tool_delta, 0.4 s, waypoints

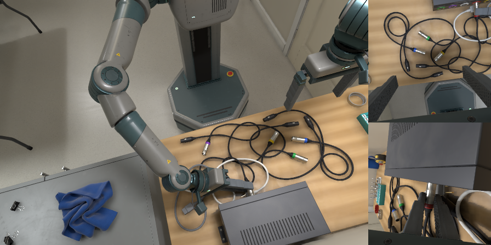R 110 805 165, 83 56 1, -55 83 -11, 17. L 280 562 345, 0 100 0, -97 0 -24, 128. Camera 848, -11 88 46, 99 12 0

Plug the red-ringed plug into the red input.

R505499500498500500484 L500500500500500500500
